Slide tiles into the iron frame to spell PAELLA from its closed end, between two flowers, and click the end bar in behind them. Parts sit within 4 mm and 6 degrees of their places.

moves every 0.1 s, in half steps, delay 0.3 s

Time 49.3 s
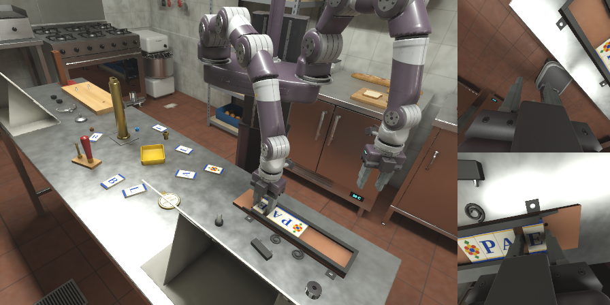C534 R538656406500600501425500566043e520546448 L613627404500600500401500512043e600507433

R497478504
R487456516500490500500
R471440532500478500517
R446446558500464500500
R422462581500454500500
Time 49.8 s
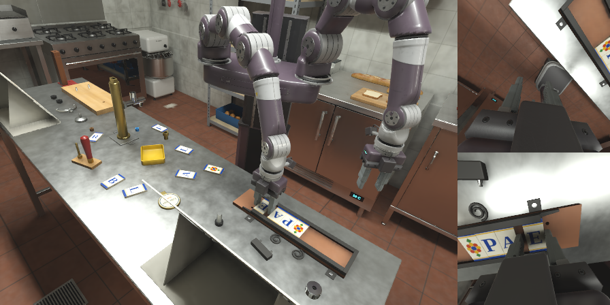C534 R538653406500600500425500566043e520541448 L613627404500600500401500512043e600507433

R410474595500444500500
R408480597502438500500
R410484597502434500500
R409486599502432500500
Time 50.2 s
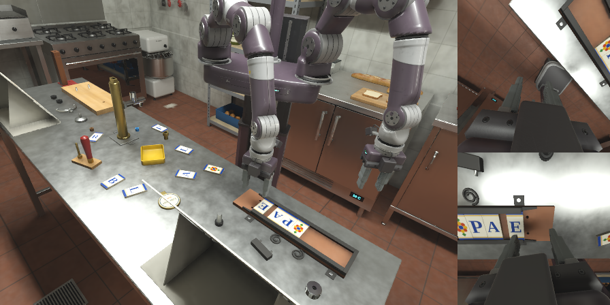C534 R526643419500600499409501542060e513524452 L613627404500600500401500512043e600507433

R409490599502428500500
R409494599502426500500e439480525
R409500599502426500500e434492520
R411506601500428500500e425500514
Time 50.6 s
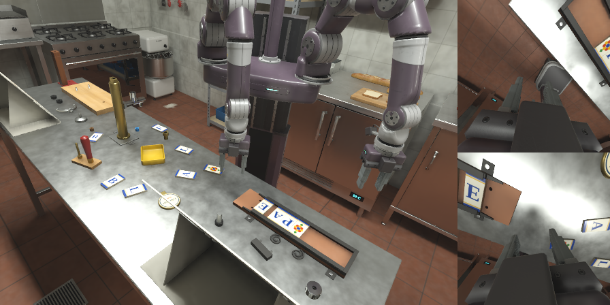C534 R510641436501600499400501502060e505517455 L613627404500600500401500512043e600507433

R411508599500430498500
R410510595500434500500
R414514598500440502500
R416514596500446502500
